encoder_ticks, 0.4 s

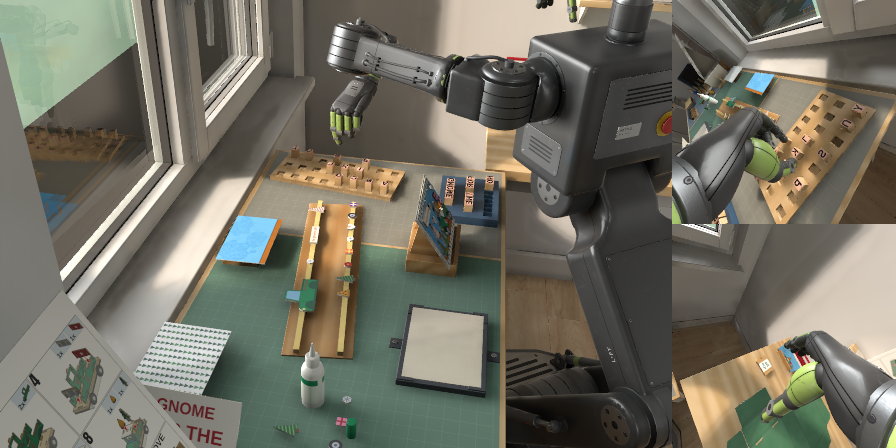R joints 105 54 -71 117 -101 97 -119, 448 -204 364, 0 0 -100, 100 0 0, 96, tips 15 -12 123, 21 106 124, 4 106 125, -13 107 122, -28 104 102. L joints 93 32 -111 75 84 -106 159, 511 300 102, 1 0 -100, 45 -89 0, 15, tips 15 -25 124, 15 -68 126, 6 -43 74, -10 -40 66, -21 -39 60. Torso joints 340. Base. Camera -885 923 853, 77 -33 -55, -39 -92 1
3245,2658,1245,3383,904,3154,693,96,15,-12,123,21,106,124,4,106,125,-13,107,122,-28,104,102,3110,2410,781,2903,3006,840,3852,15,15,-25,124,15,-68,126,6,-43,74,-10,-40,66,-21,-39,60,340,0,0,2048

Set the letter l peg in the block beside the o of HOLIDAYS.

3246,2659,1245,3383,904,3154,693,96,15,-12,123,21,106,124,4,106,125,-13,107,122,-28,104,102,3051,2390,787,2722,3071,843,3926,15,15,-26,124,15,-68,126,6,-43,73,-10,-40,66,-21,-39,60,340,0,0,2048
